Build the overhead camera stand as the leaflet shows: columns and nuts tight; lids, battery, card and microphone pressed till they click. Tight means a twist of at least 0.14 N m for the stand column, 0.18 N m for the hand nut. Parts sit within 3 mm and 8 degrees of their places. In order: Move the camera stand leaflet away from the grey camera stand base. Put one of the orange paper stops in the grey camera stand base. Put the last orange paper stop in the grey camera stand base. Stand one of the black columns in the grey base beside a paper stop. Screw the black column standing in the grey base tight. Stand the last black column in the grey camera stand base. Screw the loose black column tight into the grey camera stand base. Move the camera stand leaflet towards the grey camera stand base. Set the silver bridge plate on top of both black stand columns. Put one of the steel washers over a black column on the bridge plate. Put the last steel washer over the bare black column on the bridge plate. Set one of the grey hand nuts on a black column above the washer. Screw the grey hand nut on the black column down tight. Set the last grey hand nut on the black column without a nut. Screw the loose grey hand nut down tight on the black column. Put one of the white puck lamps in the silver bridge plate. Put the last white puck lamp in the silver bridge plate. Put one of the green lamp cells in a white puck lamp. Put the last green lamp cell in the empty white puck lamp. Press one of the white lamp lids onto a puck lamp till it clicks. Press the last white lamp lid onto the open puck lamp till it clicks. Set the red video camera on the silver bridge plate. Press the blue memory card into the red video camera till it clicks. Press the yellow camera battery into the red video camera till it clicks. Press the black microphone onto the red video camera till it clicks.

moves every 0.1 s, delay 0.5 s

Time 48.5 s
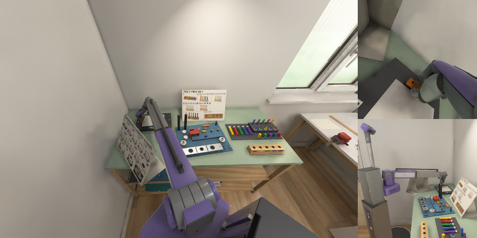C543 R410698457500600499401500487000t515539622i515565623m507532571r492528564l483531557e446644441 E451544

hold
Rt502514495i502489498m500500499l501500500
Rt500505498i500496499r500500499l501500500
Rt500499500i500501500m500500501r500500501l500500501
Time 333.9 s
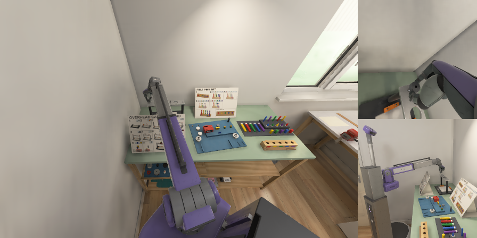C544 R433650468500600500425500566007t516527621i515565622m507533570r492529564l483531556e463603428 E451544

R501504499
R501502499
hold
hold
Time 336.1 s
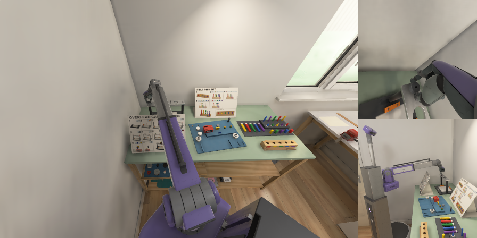C544 R433654468500600500425500566000t503533622i529559622m507534579r492530572l482532563e463606428 E451544

Rt510515494
Rt504499499i497500499
Rt502497500i498503500m500501501
Rt501495500i499504500
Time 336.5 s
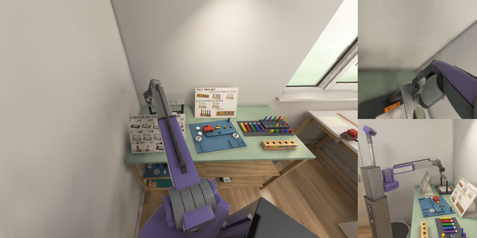C544 R433654468500600500425500566005t509529622i522563623m507534579r492530573l482531564e463606428 E451544

Rt498497500i502503500
Rt491499500i508500500
Rt486504500i514496500
Rt485507500i514493500
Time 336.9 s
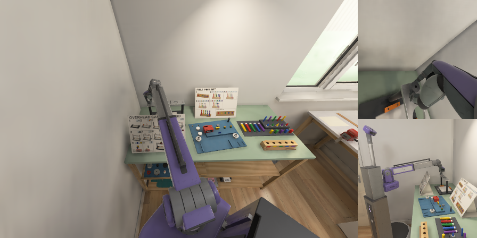C544 R433655468500600500425500566009t515526622i516566623m507534580r492530573l482531564e463607428 E451544

Rt492509499i508492499
Rt501511499i499490498
Rt509513498i493487497
Rt511513498i492486496
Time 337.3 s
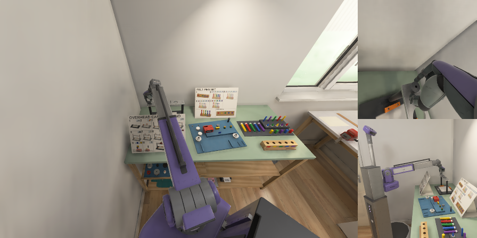C544 R433654468500600500425500566014t510523622i521569623m507535581r492530573l482531564e463607428 E451544

Rt512509499i494489497
Ri493489497
Rt513509498
Rt513510496i492489496
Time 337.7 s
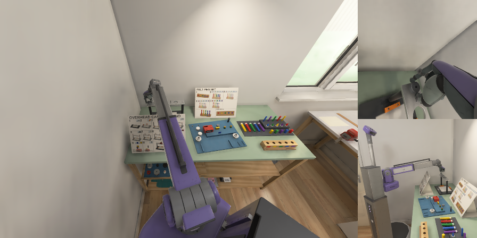C544 R433654468500600500425500566000t500533621i531559622m507535581r492530573l482531564e463606428 E451544

Rt514511496
Rt513512495i493488496
Rt512514495
Rt511515494i496485496
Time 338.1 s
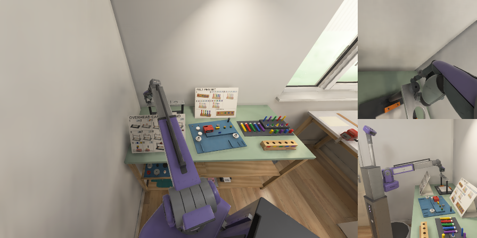C544 R433654468500600500425500566000t503533622i528560622m507535581r492530573l482531564e463606428 E451544

Ri498485496
Rt503498500i497501500
R500499499t501495500i499504500
Rt500495500i501504500
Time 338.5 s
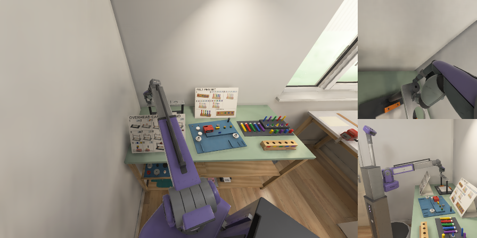C544 R433654468500600500425500566006t510528622i521564623m507535581r492530573l482531564e463606428 E451544

Rt495498500i506502500
Rt488502500i511498500
Rt485506500i514494500
Rt489508499i511492499
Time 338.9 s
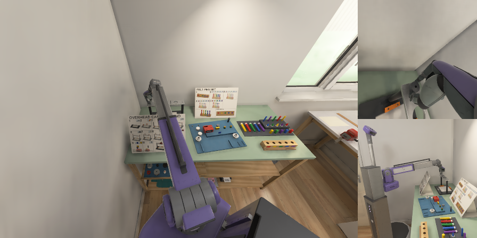C544 R433654468500600500425500566010t515526622i515566623m507535581r492530573l482531564e463607428 E451544

Rt497509499i503491498
Rt505512499i495488498
Rt510514498i492486496
Rt512509499i493489497
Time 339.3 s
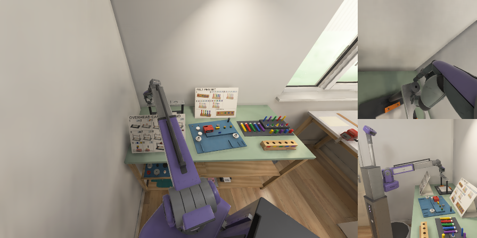C544 R433655468500600500425500566012t507524622i525568623m507535581r492530573l482531564e463607428 E451544

hold
Rt512509498i493489497
Rt512510496i493489496
Rt513511496i493488496
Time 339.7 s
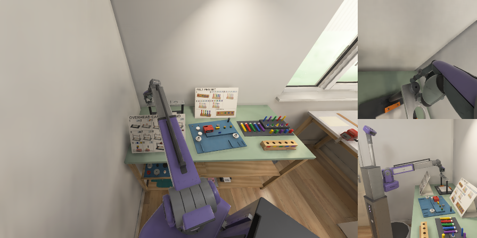C544 R433654468500600500425500566000t501533622i530559622m507535581r492530573l482531564e463607428 E451544

Rt513512495i493488496
Rt513513495i494487496
Rt512514495i495486496
hold
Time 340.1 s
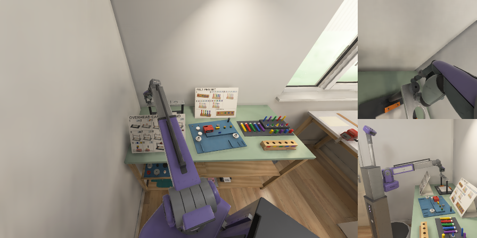C544 R433654468500600500425500566001t504531622i527560622m507535581r492530573l482531564e463606428 E451544

Rt503500500i497501500
Rt501497500i498504500
Rt500496499i499504500
Rt497497499i503503500
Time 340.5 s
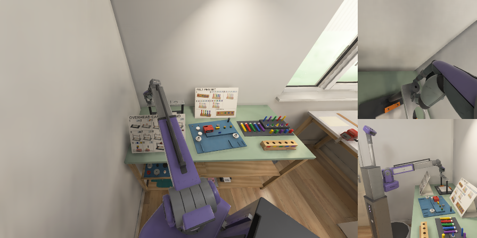C544 R433654468500600500425500566007t511528622i520564623m507535581r492530573l482531564e463606428 E451544

Rt491500500i510500500
Rt485504500i514496499
Rt486507500i513493499
Rt493509499i506492499
